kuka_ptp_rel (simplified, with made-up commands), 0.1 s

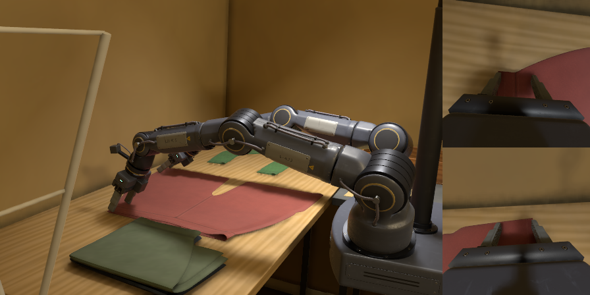R joints 11 82 5 21 -23 24 -3, 862 -308 18, 77 -4 -64, -5 -100 0, 65. L joints -9 80 -4 27 -20 48 9, 793 99 19, 47 -5 -88, -9 -100 0, 65. Torso joints 452. Base. Camera 50 1183 507, 36 -91 -23, -93 -37 3

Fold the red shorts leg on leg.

R: PTP_REL {A1 0.00, A2 0.11, A3 0.03, A4 -0.17, A5 0.02, A6 0.06, A7 -0.06}
L: PTP_REL {A1 0.02, A2 0.09, A3 -0.03, A4 0.08, A5 -0.01, A6 -0.17, A7 0.04}
